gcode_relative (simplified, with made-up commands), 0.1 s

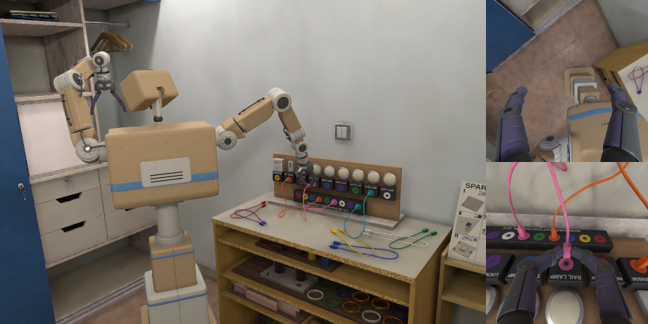R 107 -734 160, 21 -32 -92, 83 55 0, 7, tips 0 -12 146, 0 12 146. L 333 197 588, 15 -1 -99, 0 -100 1, 126, tips 0 75 146, 0 -74 147. Base. Camera -1587 129 741, 93 -28 -23, -30 -95 -5

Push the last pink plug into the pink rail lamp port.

T1 G91 G1 X2.0 Y-3.2 Z0.3 A0.0 B0.0 C0.0 S0.0
